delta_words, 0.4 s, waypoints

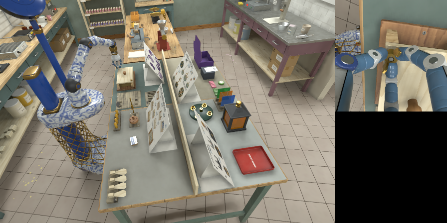R -560 996 1701, 0 100 0, 97 0 -24, 11, tips 0 -14 146, 12 7 146, -10 6 145. Base. Camera 1095, -4 70 72, 100 6 0

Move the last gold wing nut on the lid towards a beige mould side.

R up 1 tipright 1 open 2t500498500i501500500m499501500 B500500500
